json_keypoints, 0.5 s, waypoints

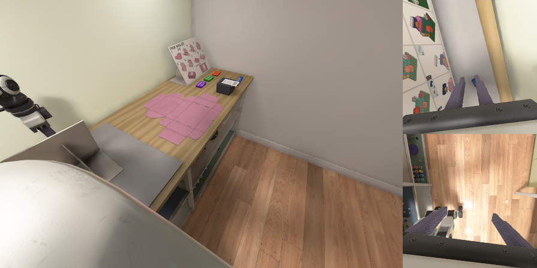R 331 -362 306, 0 0 -100, -16 -99 0, 128. L 183 763 100, 0 -1 -100, 15 99 -1, 28. Base. Head 30 46. Camera 140 40 566, 60 35 -72, 50 -87 0
{"right": {"points": [330.8, -361.5, 426.3, 342.8, -288.5, 306.3, 318.4, -434.5, 306.3]}, "left": {"points": [183.0, 764.3, 220.3, 186.7, 787.1, 100.1, 179.4, 739.6, 100.5]}, "base": [0.0, 0.0, 0.000], "head": [0.522, 0.801]}

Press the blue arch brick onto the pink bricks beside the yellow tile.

{"right": {"points": [331.4, -361.5, 426.0, 343.3, -288.7, 305.9, 318.9, -434.7, 306.1]}, "left": {"points": [240.1, 775.5, 181.8, 234.2, 798.2, 61.7, 246.7, 751.9, 61.9]}, "base": [-0.3, 0.0, 0.000], "head": [0.520, 0.801]}
